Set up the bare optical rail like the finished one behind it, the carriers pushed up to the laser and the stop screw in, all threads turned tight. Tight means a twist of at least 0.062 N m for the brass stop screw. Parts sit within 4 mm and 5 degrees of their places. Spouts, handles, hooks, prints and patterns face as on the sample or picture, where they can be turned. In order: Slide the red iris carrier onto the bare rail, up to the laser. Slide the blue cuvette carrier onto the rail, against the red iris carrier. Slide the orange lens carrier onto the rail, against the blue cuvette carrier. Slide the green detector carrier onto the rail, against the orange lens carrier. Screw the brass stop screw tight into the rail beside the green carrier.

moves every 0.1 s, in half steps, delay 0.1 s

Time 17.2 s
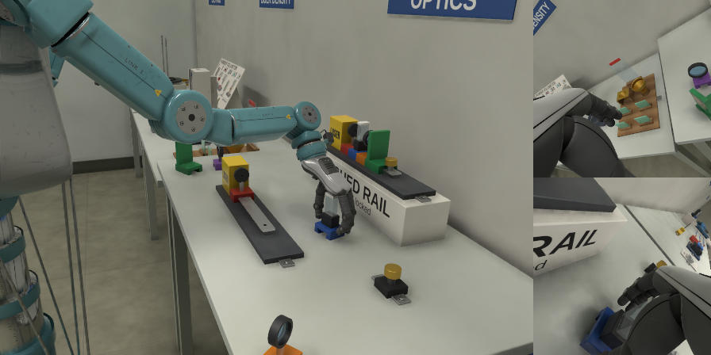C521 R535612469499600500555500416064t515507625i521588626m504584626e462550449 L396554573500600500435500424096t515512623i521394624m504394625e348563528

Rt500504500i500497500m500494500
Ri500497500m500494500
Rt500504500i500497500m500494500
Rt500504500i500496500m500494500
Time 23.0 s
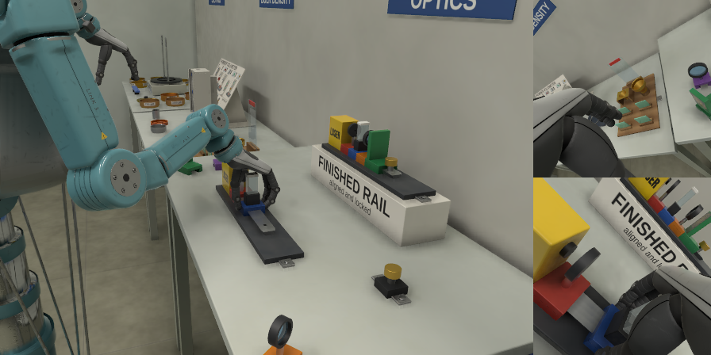C521 R493610493501600497594500534046t515512624i521572626m505573625e437569420 L396554573500600500435500424096t515512623i521394624m504394625e348563528

R491500527
R493500519
hold
hold
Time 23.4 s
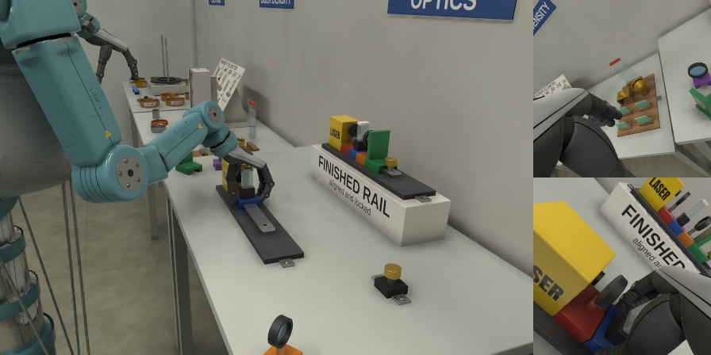C521 R490610500501600497594500534046t515512624i521572626m505573625e436570426 L396554573500600500435500424096t515512623i521394624m504394625e348563528

Rt503523497m500492498
hold
Rt502518498i500489498m500494498
Rt500506500i500496500m500498500
R500500500t500499500i500501500m500501500
R500498500t500499500i500501500m500501500
R499494498t500499500i500502500m500502500
R501480497t500498500i500502500m500502500
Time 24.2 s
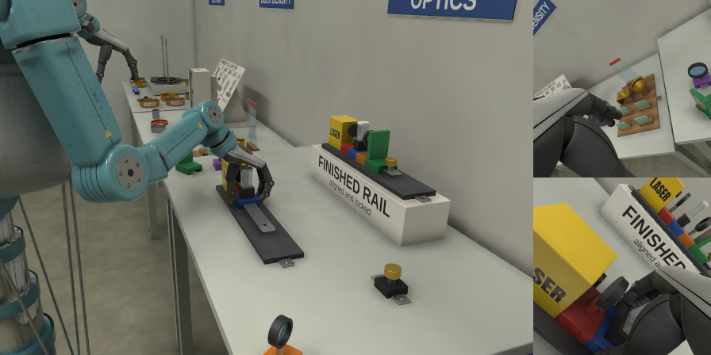C521 R490610500501600497594500534049t515510625i521574626m504574626e436570426 L396554573500600500435500424096t515512623i521394624m504394625e348563528

R502462495t500495500i500507500m500507500
R505436487t500491500i500514500m500513500
R509414478t500488499i500518499m500517499
R512404465500498500500i500514499m500514499
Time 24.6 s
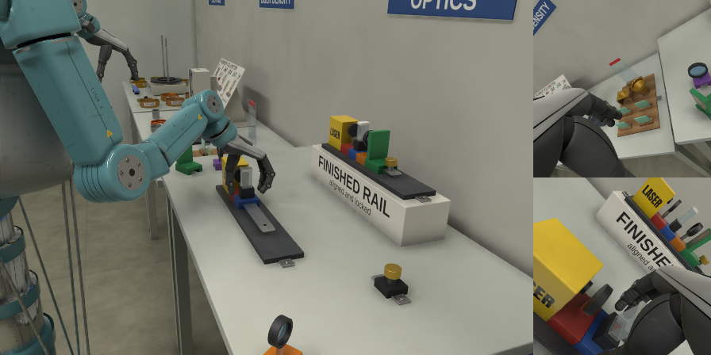C521 R490602498501600497594500534061t515505625i521581626m504581626e438569425 L396554573500600500435500424096t515512623i521394624m504394625e348563528

R512408450t500496500
R511434426499492503500t500501500i500503500m500504500
R511466404499486503500e512488410
R512488390500484500500
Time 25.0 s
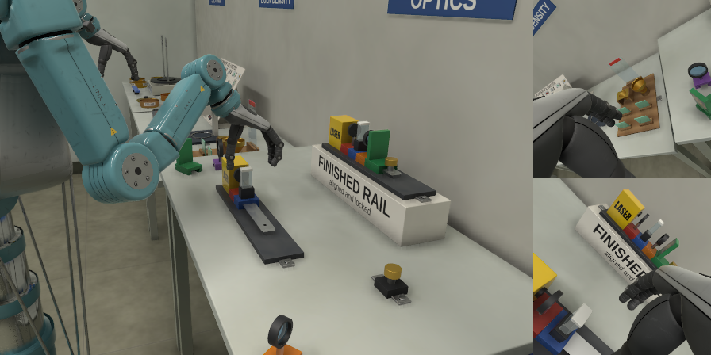C521 R493584488501600497593500537082t515497624i521595625m504594625e442567420 L396554573500600500435500424096t515512623i521394624m504394625e348563528

R510498387500484500500
R510500387501484502500
R510500387501484502500
R511500388500484500500
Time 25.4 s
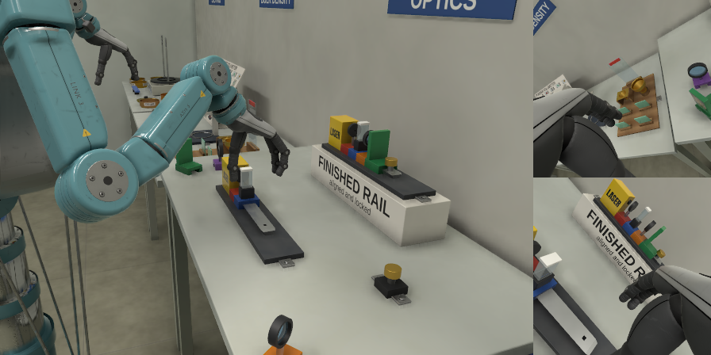C521 R495583464501600498588500548081t515499624i521595625m504595625e440563396 L396554573500600500435500424096t515512623i521394624m504394625e349563528

R511500388500484500500
R510500387500484500500
R512500386500484500500
R512502386501484502500
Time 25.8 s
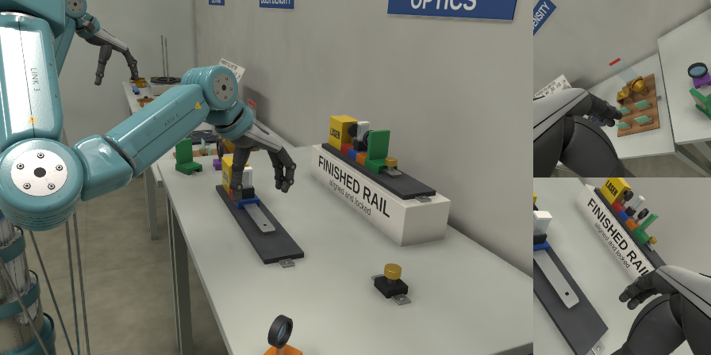C521 R497583441501600499581500558081t515499624i521595625m504595625e431554376 L396554573500600500435500424096t515512623i521394624m504394625e349563528

R511502388501484502500
R511500388500484500500
R511500388500484500500e470466470
R510502387500484500500e478472477
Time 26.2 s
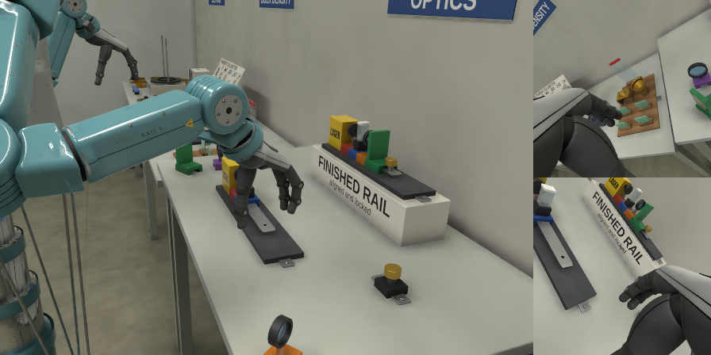C521 R500583417500600500574500568081t515499624i521595625m504595625e422544364 L396554573500600500435500424096t515512623i521394624m504394625e348563528

R510504387501484502500e489476481
R510516391501484502500
R512528395500484500500
R510538404497486499500
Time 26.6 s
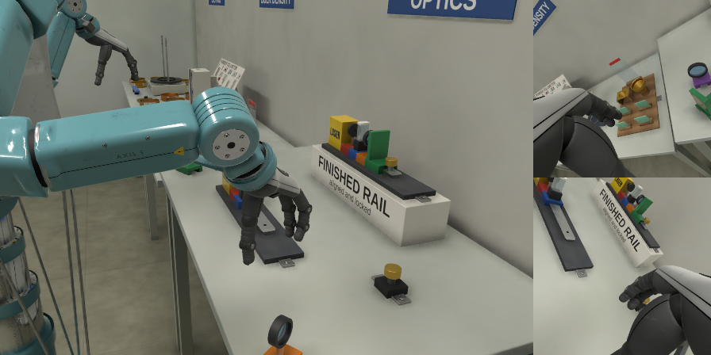C521 R502584393500600501566499576081t515499624i521595625m504595625e419539360 L396554573500600500435500424096t515512623i521394624m504394625e349563528

R509540416497488499500
R506534439498492501500
R506522462498494501500
R502510481
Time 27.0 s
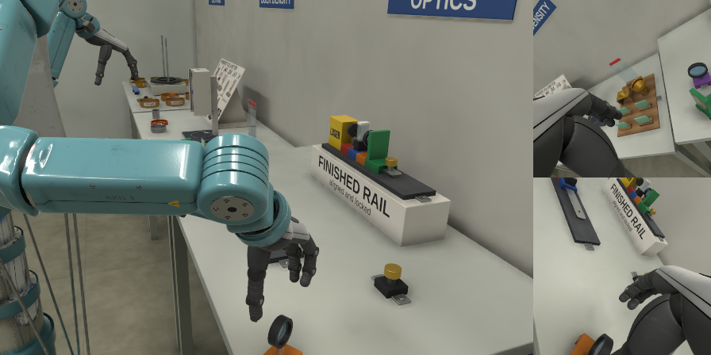C521 R504592376500600501559500581081t515499624i521595625m504595625e423538360 L396554573500600500435500424096t515512623i521394624m504394625e349563528

hold
hold
hold
R500514500t500506500i500495500m500495500
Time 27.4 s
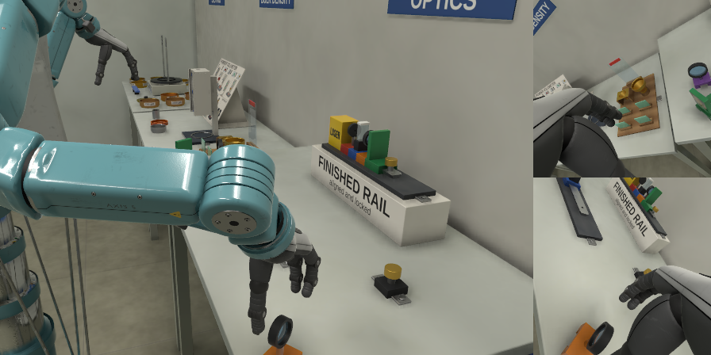C521 R505593373500600500558500582081t515499624i521595625m504595625e424538360 L396554573500600500435500424096t515512623i521394624m504394625e349563528

R500530500
R500550500500502500500t500506500i500495500m500495500
R501566502t500506500i500495500m500495500
R500570500t500506500i500495500m500495500
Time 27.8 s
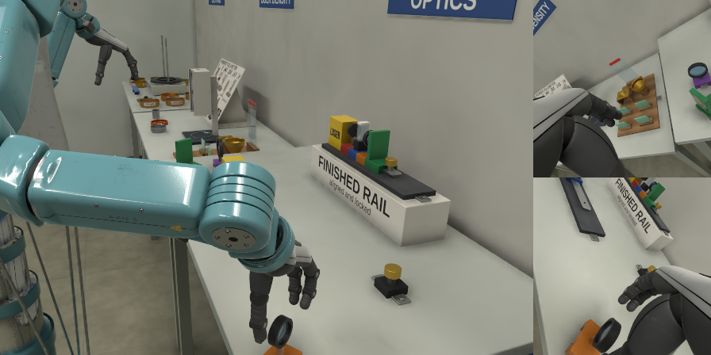C521 R505599373499600500558500581071t515504624i521590625m504590625e425540362 L396554573500600500435500424096t515512623i521394624m504394625e349563528

R500564500t500505500i500495500m500495500
R500548500t500505500i500495500m500495500
R500530500t500505500i500495500m500495500
R500512500i500495500m500495500
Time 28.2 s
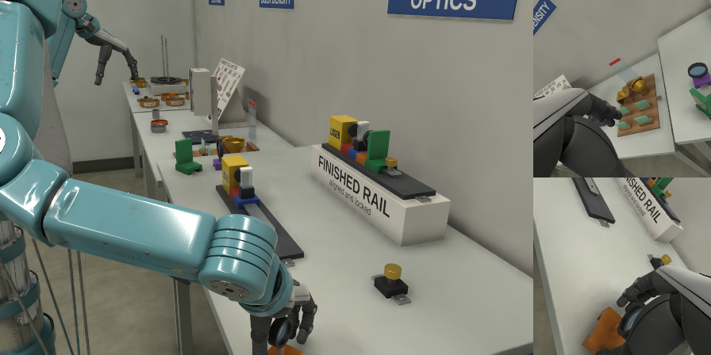C521 R505612373499600500558500581059t515510624i521584625m504585625e427545366 L396554573500600500435500424096t515512623i521394624m504394625e349563528

Rt500504500i500495500m500495500
R500500500t500504500i500495500m500495500
Rt500504500i500495500m500495500
Rt500499500i500499500m500499500
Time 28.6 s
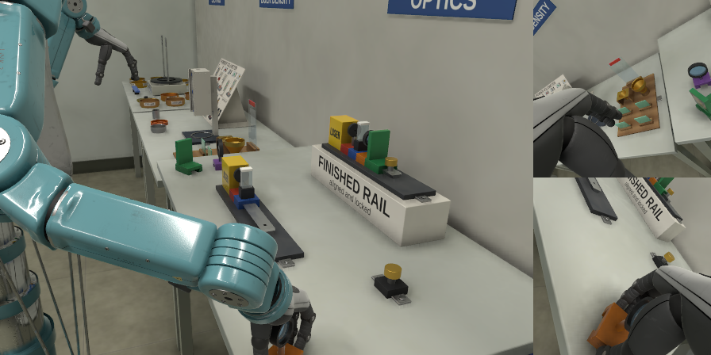C521 R505614373500600500558500581049t515514624i521578625m504579625e428546367 L396554573500600500435500424096t515512623i521394624m504394625e349563528

Rt500508499i500496499m500498499
Rt501516498i500491499m500496499
Rt501523496i500487498m500494498
Rt502521496
Rt502522496i499486497m500492498
Rt502521496
hold
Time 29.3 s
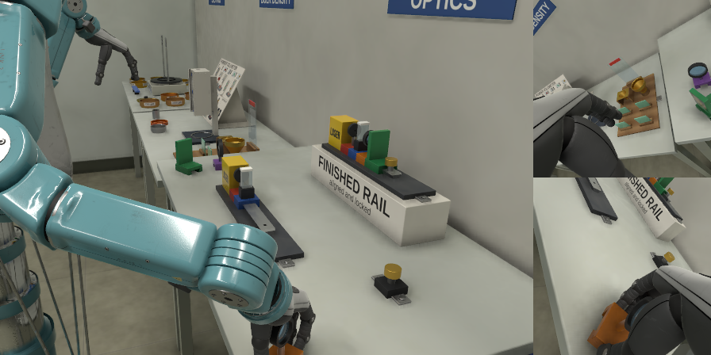C521 R505614373500600500558500581046t515516624i521577625m504578625e428546367 L396554573500600500435500424096t515512623i521394624m504394625e349563528

Ri500486498
hold
R500496500
R500484500500502500500
R500466504500504500500
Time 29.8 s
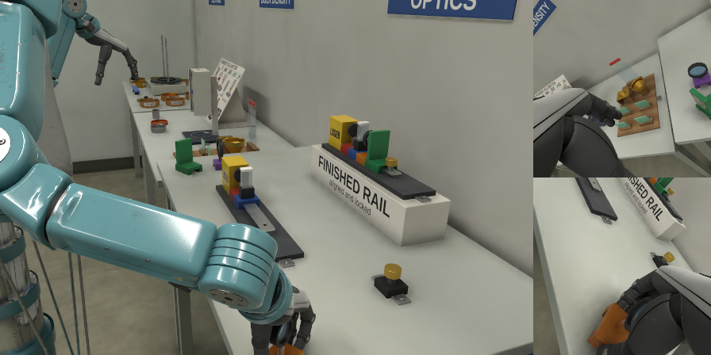C521 R505613373499600500558500581046t515516624i521577625m504577625e428546367 L396554573500600500435500424096t515512623i521394624m504394625e349563528

R499448521500508500500
R501438544500512500500
R501454572500518500500
R500478598502522499500
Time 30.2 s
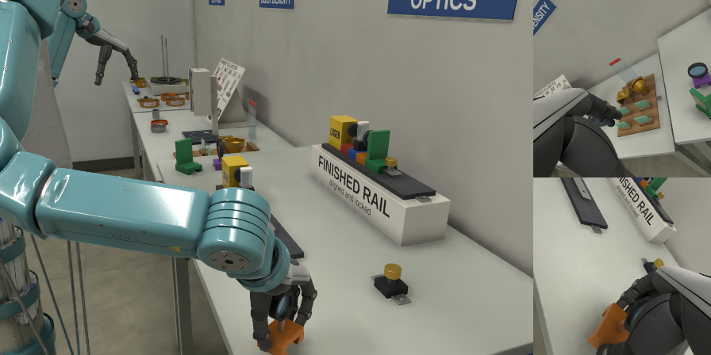C521 R505604378500600500563501578046t515516624i521577625m504577625e423543364 L396554573500600500435500424096t515512623i521394624m504394625e349563528

R501494608502522499500
R502498610502522499500
R502498610500522500500
R501498608501522502500
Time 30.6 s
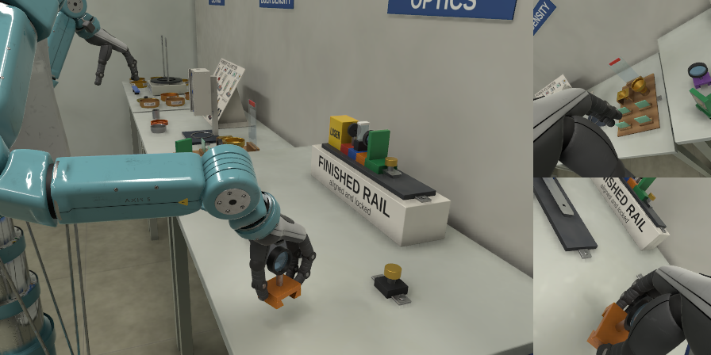C521 R505601399500600500574500567046t515516624i521577625m504577625e419547366 L396554573500600500435500424096t515512623i521394624m504394625e349563528

R501498608503522501500
R501500608502522499500
R501500608500522500500
R503498607500524500500e517554583
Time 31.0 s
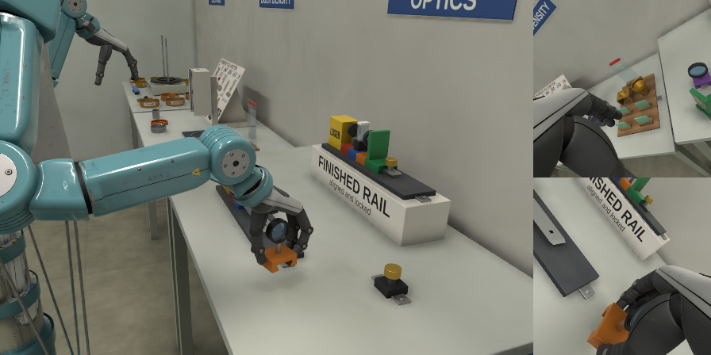C521 R505601422500600500584500554046t515516624i521577625m504577625e422556376 L396554573500600500435500424096t515512623i521394624m504394625e349563528

R503498607500524500500
R502500606500522500500
R502514592500518500500
R501530571500514500500
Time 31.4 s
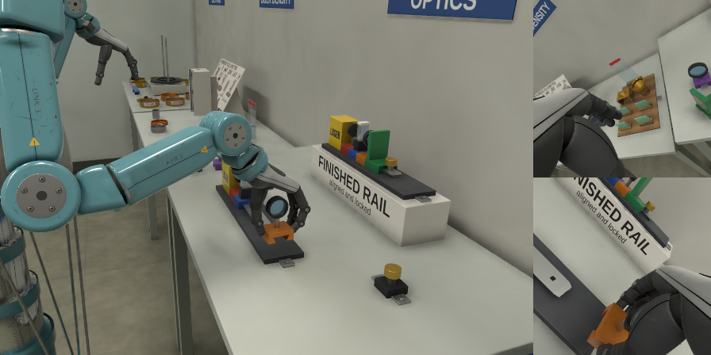C521 R505601445499600500592501539046t515516624i521577625m504577625e425566394 L396554573500600500435500424096t515512623i521394624m504394625e349563528

R499536540
R500532513502502499500
R500518500
hold
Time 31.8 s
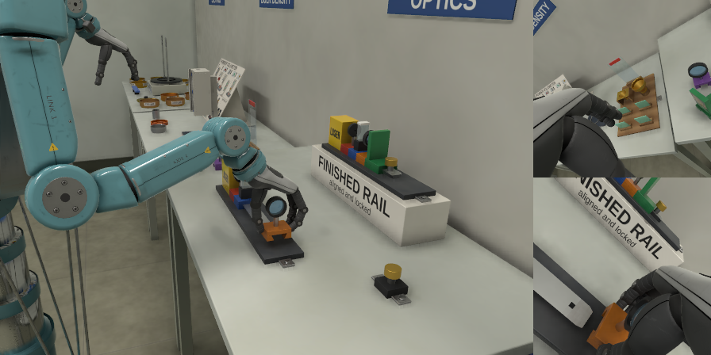C521 R505607455499600500594501533046t515516624i521577625m504577625e425569403 L396554573500600500435500424096t515512623i521394624m504394625e349563528

hold
R497508504
R495516507
R492514515
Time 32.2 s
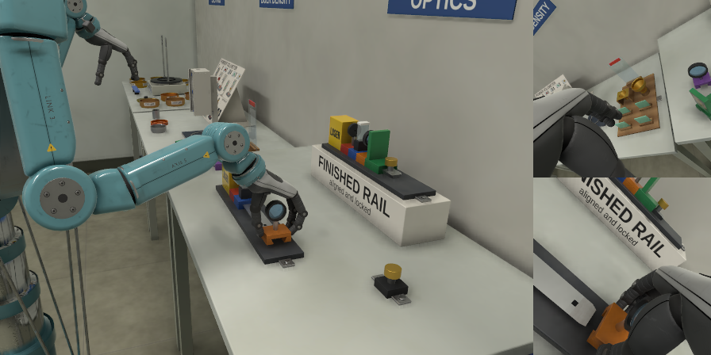C521 R505609455500600501594500533046t515516624i521577625m504577625e425570403 L396554573500600500435500424096t515512623i521394624m504394625e349563528

R490506525
R490500529
R489500532
R485500543e511500513
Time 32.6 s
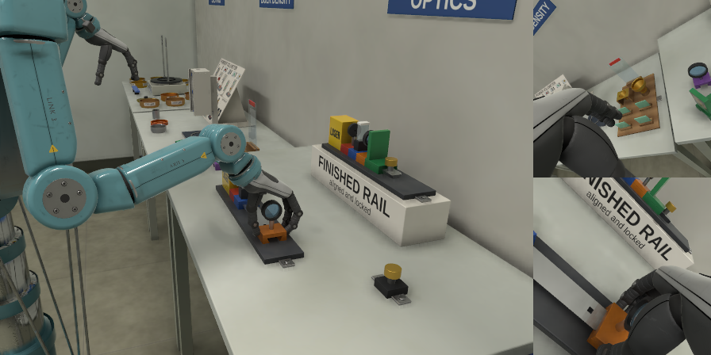C521 R503610460500600501594500533046t515516624i521577625m504577625e423570406 L396554573500600500435500424096t515512623i521394624m504394625e349563528

R480498556e518500514
R477498569e522500518
R474500579e522502532
R473500582e525500534
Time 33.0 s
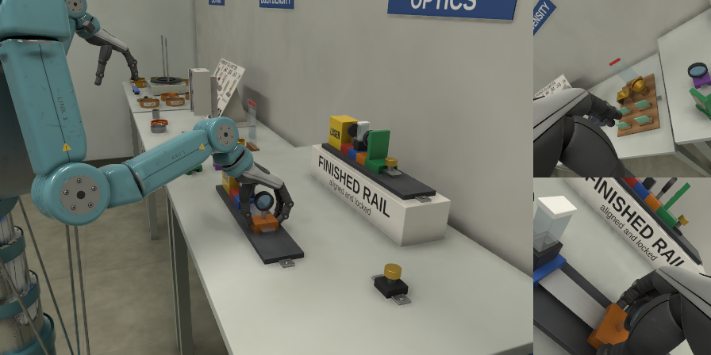C521 R498610473500600500594500533046t515516624i521577625m504577625e426571410 L396554573500600500435500424096t515512623i521394624m504394625e349563528

R473500577e518502538
R479500559e512502534
R485498543e511500523
R491500527e516496510
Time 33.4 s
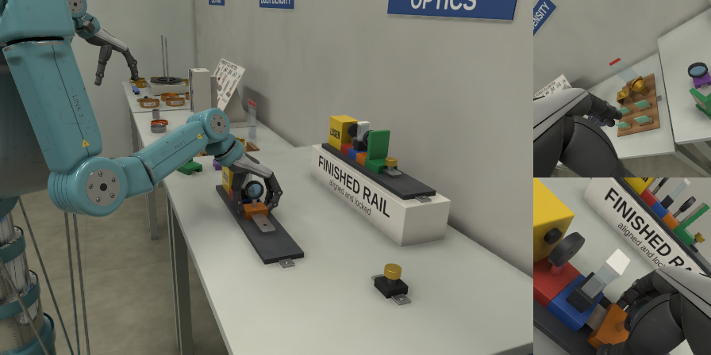C521 R493610487500600500594500533046t515516624i521577625m504577625e430571417 L396554573500600500435500424096t515512623i521394624m504394625e349563528

R493500519e515496504
hold
hold
hold
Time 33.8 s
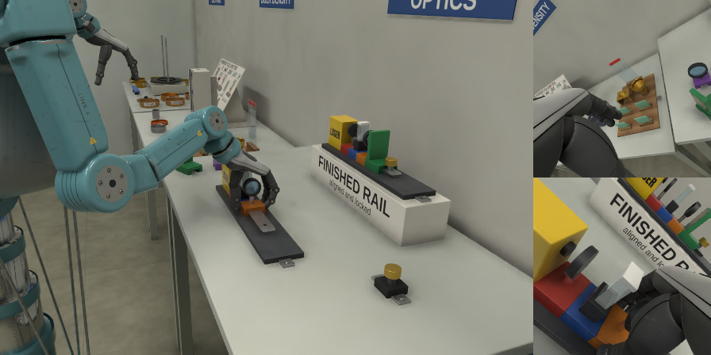C521 R492610490499600500594500533046t515516624i521577625m504577625e432571419 L396554573500600500435500424096t515512623i521394624m504394625e348563528

R500500500t501511499i499493499m500496500 L491500509
Rt499500500i500499500m500499500 L478500519
R502498499t500499500i500501500m500501500 L466500530e463500533
R501494497t500499500i500502500m500502500 L459500535e443498547
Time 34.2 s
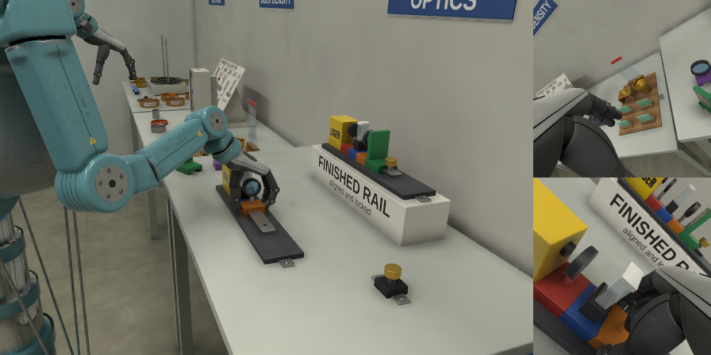C521 R492610490499600501594500533048t515515624i521577625m504578625e432571419 L393554575500600500435500424096t515512623i521394624m504394625e347563528

R501480497t500499500i500503500m500503500 L464498531e448496540
R500464496t500498500i500503500m500503500 L475498521e467496525
R504440489t500492500i500508500m500508500 L488500508e483498510
R507418481t500487500i500513500m500513500
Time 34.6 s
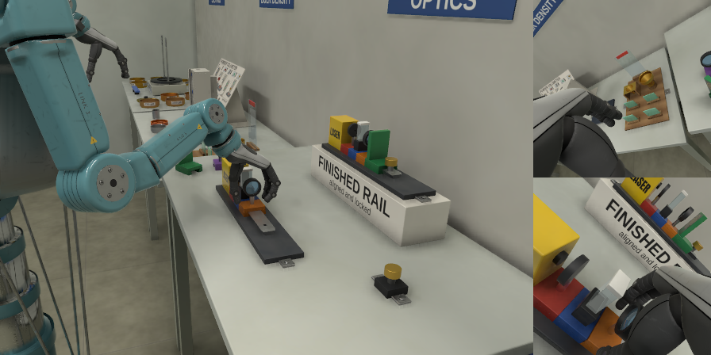C521 R492605489499600501594500533053t515513624i521581625m504581625e433570418 L386554581500600500435500424096t515512623i521394624m504394625e338563536

R505404482500498500500t500487500i500513500m500513500 L500500500
R498406492501496502500
R476436529502492504500
R457472567504488503500
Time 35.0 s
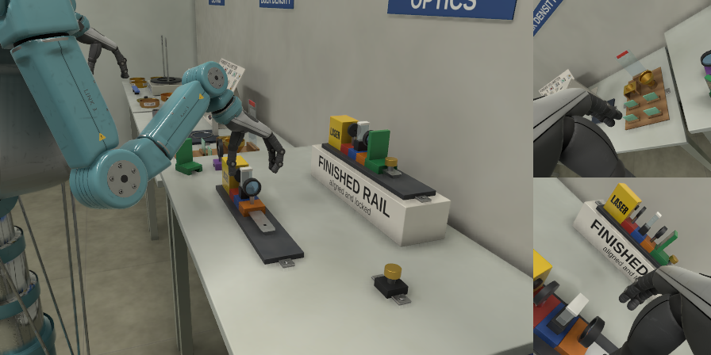C521 R492586487499600502594500535080t514500624i521594626m504594625e438569419 L386554581500600500435500424096t515512623i521394624m504394625e337563537

R446496590505484502500e498502552
R444506596505484502500e511496541
R445510593505486502500e514492542
R445510593506486504500e516488543
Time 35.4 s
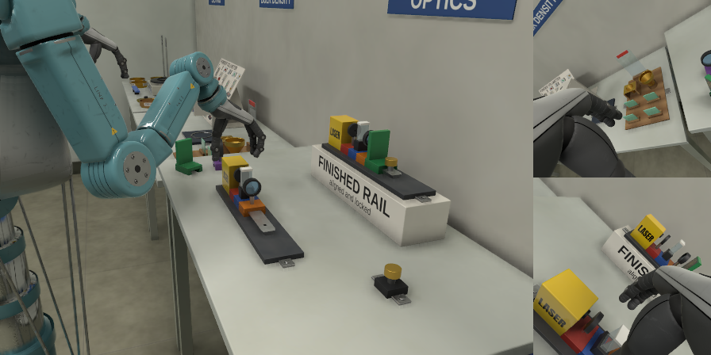C521 R481585506497600504589500545081t515499624i521595625m504595625e439569429 L386554581500600500435500424096t515512623i521394624m504394625e337563537

R443508594506484504500e521484543
R443508594506484504500e532478544
R445510593506484504500e530476548
R445510593506484504500e528474553
